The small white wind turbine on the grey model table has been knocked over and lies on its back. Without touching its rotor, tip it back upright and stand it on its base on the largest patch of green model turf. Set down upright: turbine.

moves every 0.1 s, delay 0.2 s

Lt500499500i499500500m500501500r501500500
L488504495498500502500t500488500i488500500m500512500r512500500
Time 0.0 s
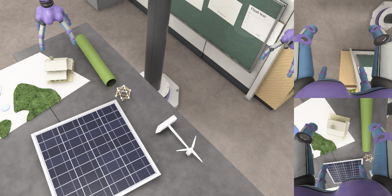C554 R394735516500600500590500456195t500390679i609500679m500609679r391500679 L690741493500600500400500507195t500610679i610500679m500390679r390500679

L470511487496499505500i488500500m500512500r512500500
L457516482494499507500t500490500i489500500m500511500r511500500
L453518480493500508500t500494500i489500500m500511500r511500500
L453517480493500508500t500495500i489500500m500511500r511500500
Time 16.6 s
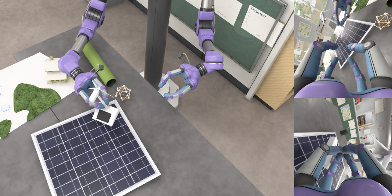C554 R459759427568523430444454431013t500485677i513497676m498517678r485503677 L534751444414533462467521592053t500536679i537500679m500463679r464500679

R460512501488516501500t497522485
R462511501489516501500t497521486m516471479
R464508502489516501500t497521486
R466506502490517500500t497521486
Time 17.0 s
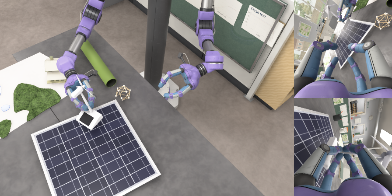C554 R441765427550511414433443453012t500485677i513497676m498517678r485503677 L534751444414533462467521592053t500536679i537500679m500463679r464500679

R467504502490518500500t497521486
R468501502491518500500t497521486
R469499503492517501500t497521486
R471497502493517501500t497521486
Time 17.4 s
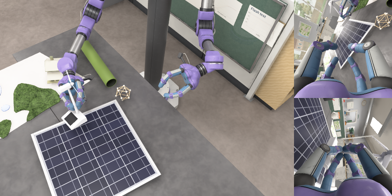C554 R428766428532500405426437475012t500485677i513497676m499517678r485503677 L534751444414533462467521592053t500536679i537500679m500463679r464500679

R472498502495517500500t497521485i479518485
R473498501497515500500t497521485m516471478
R474498501497514501500t497521486
R474499501498513501500t496521486
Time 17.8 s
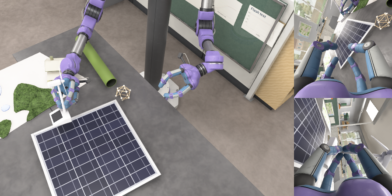C554 R412765429505491401424435502012t500486677i513497676m499517678r485503677 L534751444414533462467521592053t500536679i537500679m500463679r464500679

R474500501498512500500t496521486
R473500501498511500500t496521486
R474500502499511499500t496521486
R475500503499512499500t496521486m516470478
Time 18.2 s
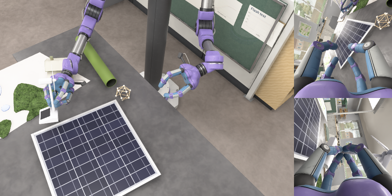C554 R400765430488488401426435516012t500486677i514497676m499517677r485503677 L534751444414533462467521592053t500536679i537500679m500463679r464500679

R476502504499512499500t496521486
R478504505499513498500t496521486
R479506508499514497500t496521486
R480509512500515496500t496521486
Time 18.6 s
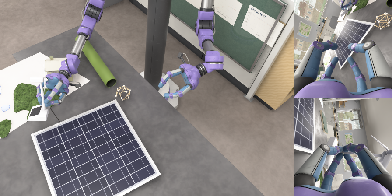C554 R389766432473488405429436528012t500486677i514497676m499517677r485503677 L534751444414533462467521592053t500536679i537500679m500463679r464500679

R481513516501516496500t496521486
R483517519502518497500t496521486
R486520521504519497500t496521486
R489520520506519496500t496521486
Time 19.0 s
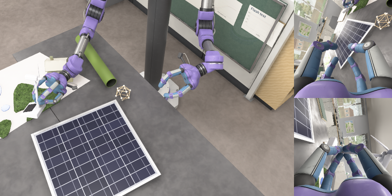C554 R380770439453490412433439543012t500486677i514497676m499517677r485503677 L534751444414533462467521592053t500536679i537500679m500463679r464500679

R491518518507518496500t496521486i478518484
R493516517508518496500t496521486
R494513518508518496500t496521486
R495513517508517496500t496521486
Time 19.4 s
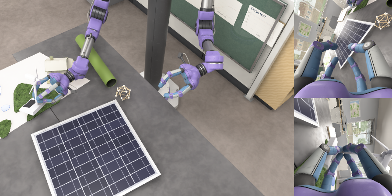C554 R375779448432500427442438553012t500486677i514497676m499517677r485503677 L534751444414533462467521592053t500536679i537500679m500463679r464500679

R495514516509517495500t496521486
R495516515509516495500t496520486
R497515513508514495500t496520486
R499513511507512495500t496521486
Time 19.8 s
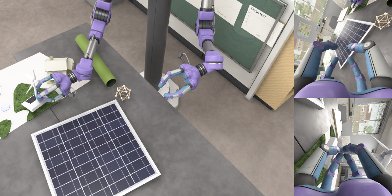C554 R372786455417513446451435558012t500486677i514497676m499517677r485503677 L534751444414533462467521592053t500536679i537500679m500463679r464500679

R501510508506510496500t496521486
R501504504t496521487
R500501501501502499500t496520487
Rt496520487
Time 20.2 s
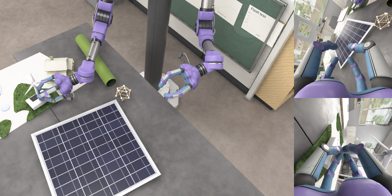C554 R372791460411523460456432559012t500486677i514497676m499517677r485503677 L534751444414533462467521592053t500536679i537500679m500463679r464500679

Rt496521486
Rt496521486
Rt496521486
R500502500500500499500t496521486
R500504501499500498500t496521486
R500505501499500497500t496521486
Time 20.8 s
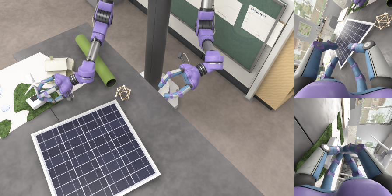C554 R371791460411524461456433559012t500486677i514497676m499517677r485503677 L534751444414533462467521592053t500536679i537500679m500463679r464500679

R500505501499500497500t496521486
R500505500t496521486
R500506500t496521486
R500506500t496521486
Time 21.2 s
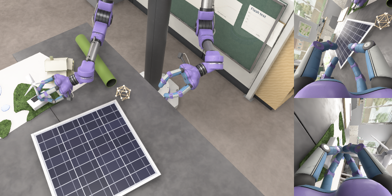C554 R372793461412526461454435560012t500486677i514497676m499517677r485503677 L534751444414533462467521592053t500536679i537500679m500463679r464500679

R500500500t496520486
Rt496520486r524481482
Rt496521486m515470477
Rt496520487
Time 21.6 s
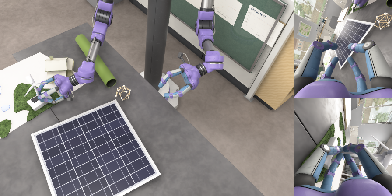C554 R372794460412526461454435561012t500486677i514497676m499517677r485503677 L534751444414533462467521592053t500536679i537500679m500463679r464500679

Rt496520487
Rt496520487
R500500501t497514492i484511490m508478486r518489489
Rt499503498i496503498m503495497r504497498
Rt500499500i501500500m500501500r498500500
Rt500497500i504500500m501503500r496500500
Rt500493500i507501500m501506500r493499500
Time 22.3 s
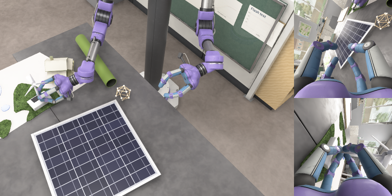C554 R372794461412527461454435561013t500485677i514496676m498518678r485504677 L534751444414533462467521592053t500536679i537500679m500463679r464500679

Rt500485500i516503501m502513500r486496501
Rt500486501i515504503m502513501
Rt500492501i510503502m501507501
Rr496498501
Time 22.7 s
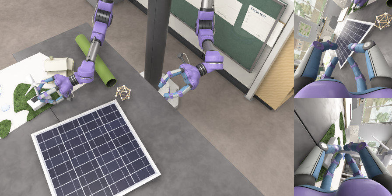C554 R372794461412527461454435560028t500477677i521497676m499524678r477503677 L534751444414533462467521592053t500536679i537500679m500463679r464500679

Ri500500501r497498502
hold
Rr497497501
Rr498497501
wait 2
Rr498497501
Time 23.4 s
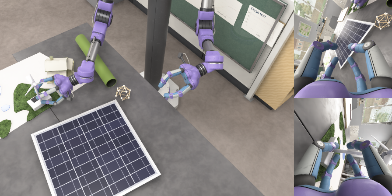C554 R372794461412527461454435560043t500469679i530500679m500531679r469501679 L534751444414533462467521592053t500536679i537500679m500463679r464500679

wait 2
R503501501r498497500
R513499504500500501500
R524497508500501502500r498496500
R534495510500501502500
R540494509500501502500
R545492508r501502500
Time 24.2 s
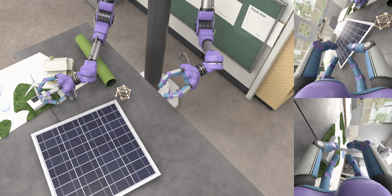C554 R377793462412526461454434560043t500469679i530500679m500531679r469499679 L534751444414533462467521592053t500536679i537500679m500463679r464500679

R547490507500501500500
R546489506499501499500r501503500
R544488505499501499500
R540488504499501498500r501501500
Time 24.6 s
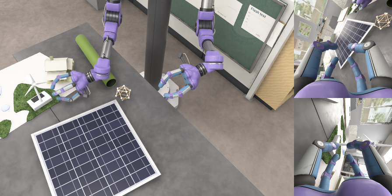C554 R395790465411525462455434560043t500469679i530500679m500531679r468499679 L534751444414533462467521592053t500536679i537500679m500463679r464500679

R532489503
R517493502
hold
hold
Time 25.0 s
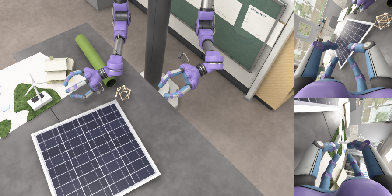C554 R412785467411527462454436562043t500469679i530500679m500531679r469500679 L534751444414533462467521592053t500536679i537500679m500463679r464500679

hold
hold
hold
hold
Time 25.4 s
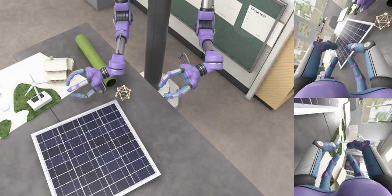C554 R413784467411527463455436562043t500469679i530500679m500531679r469500679 L534751444414533462467521592053t500536679i537500679m500463679r464500679

hold
hold
hold
hold
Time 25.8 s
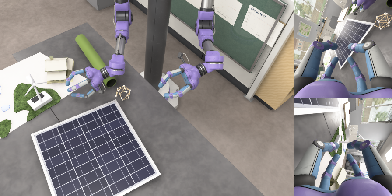C554 R413784467411527463455436562043t500469679i530500679m500531679r469500679 L534751444414533462467521592053t500536679i537500679m500463679r464500679

done
